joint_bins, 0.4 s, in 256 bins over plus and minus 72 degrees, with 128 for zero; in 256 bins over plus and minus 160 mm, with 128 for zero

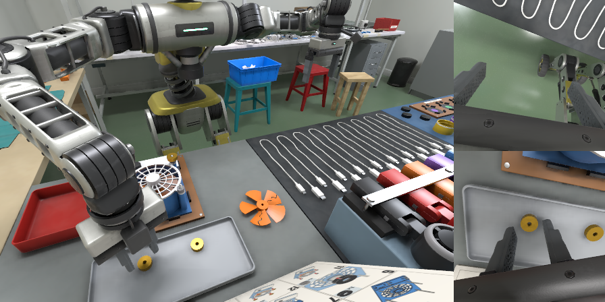R joints 86 43 -98 70 -89 80 11, 540 -298 842, -1 0 -100, -28 96 0, 36. L joints 124 100 -107 132 -83 106 -146, 266 381 972, 0 0 -100, 0 -100 0, 110. Torso joints 367. Base. Camera 789 -259 1223, -70 38 -60, 47 88 0

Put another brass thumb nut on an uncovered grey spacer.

125 127 128 127 127 125 128 83 128 128 128 128 128 128 128 255 128 128 128 128
